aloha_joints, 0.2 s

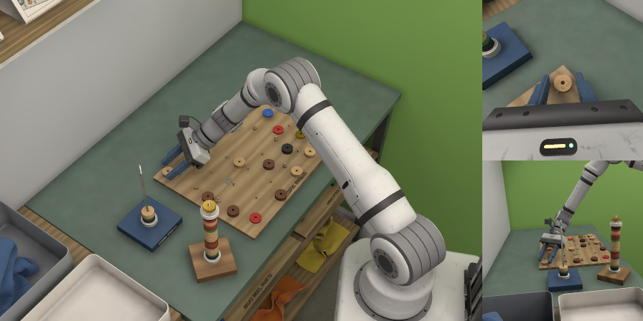R joints 43 63 84 77 49 45, 656 -328 835, 66 38 -64, 50 -86 0, 43. Torso joints 546. Base. Camera 242 740 2175, 13 -64 -76, -98 -20 0
[0.746, 1.095, 1.459, 1.346, 0.849, 0.779, 0.39, 0.546, 0.000, 0.000, 0.000]

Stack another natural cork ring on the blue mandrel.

[0.746, 1.106, 1.455, 1.354, 0.847, 0.769, 0.39, 0.546, 0.000, 0.000, 0.000]
